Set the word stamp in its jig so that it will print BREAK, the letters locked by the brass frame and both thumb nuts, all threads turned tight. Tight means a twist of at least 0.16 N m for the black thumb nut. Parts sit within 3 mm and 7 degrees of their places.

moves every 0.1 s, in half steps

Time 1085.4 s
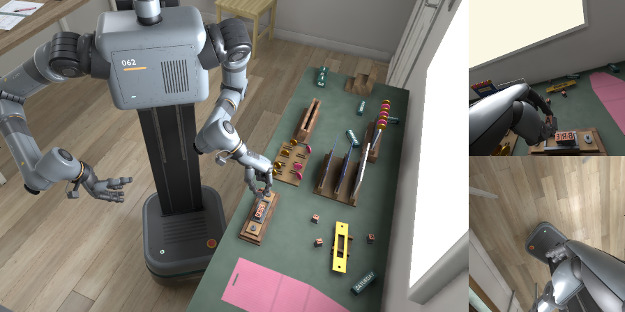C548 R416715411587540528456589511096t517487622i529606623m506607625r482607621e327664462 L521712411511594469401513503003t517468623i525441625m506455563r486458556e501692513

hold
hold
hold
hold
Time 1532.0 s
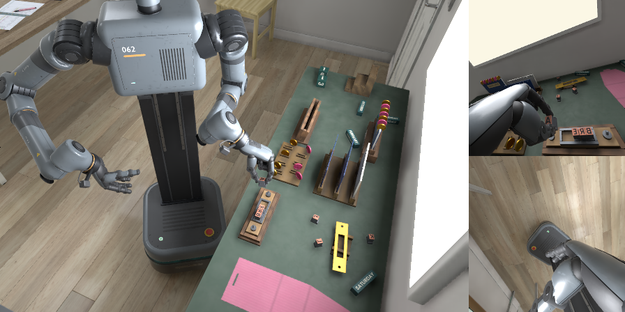C548 R417723426588540525456589513096t517487622i529606623m506607625r482607621e327670476 L524712423512594469401513499003t517468623i525441625m506455563r486458556e500694524

L500498527
L500502525
L501502514
hold
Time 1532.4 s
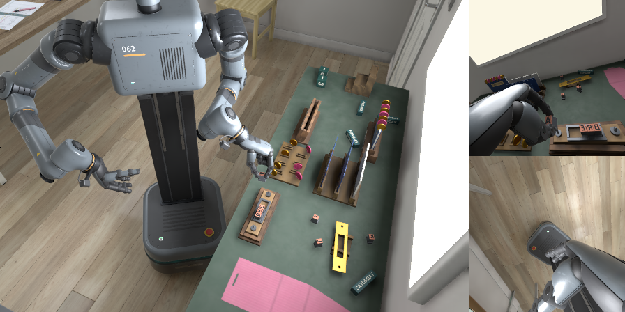C548 R417723426588540525456589513096t517487622i529606623m506607625r482607621e327670476 L524712428513595470401513498003t517468623i525441625m506455563r486458556e500692529

hold
hold
B501500500
B510500500
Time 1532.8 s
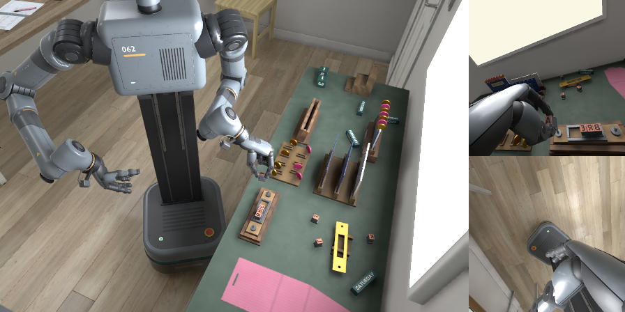C548 R417723426588540525456589513096t517487622i529606623m506607625r482607621e327670476 L524712428513595470401513498003t517468623i525441625m506455563r486458556e500692529

B525500500
L500502492500498500500 B537500500
L501506487 B539500500
B531500500
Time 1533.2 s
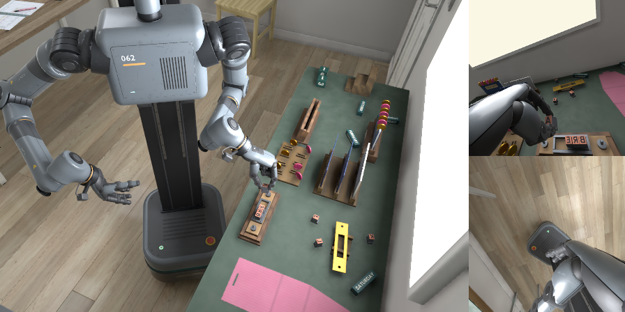C548 R420723412588540525456589513096t517487622i529606623m506607625r482607621e329669463 L526712414513594470401513497003t517468623i525441625m506455563r486458556e502692515

B515500500
hold
hold
hold
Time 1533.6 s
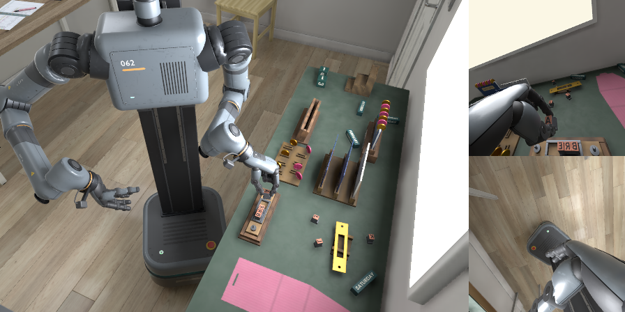C548 R420723409588540525456589512096t517487622i529606623m506607625r482607621e330670459 L526712412513594470401513497003t517468623i525441625m506455563r486458556e503692511

hold
hold
hold
hold
